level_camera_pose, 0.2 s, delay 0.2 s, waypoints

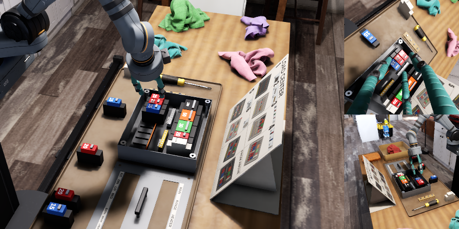R -37 848 1124, 11 88 46, 19 -47 86, 62. Base. Camera 1837, 2 65 76, 100 -3 0
R491712531511588546519453586062 B500500500

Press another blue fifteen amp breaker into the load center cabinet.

R465707539510588546519453586062 B500501500
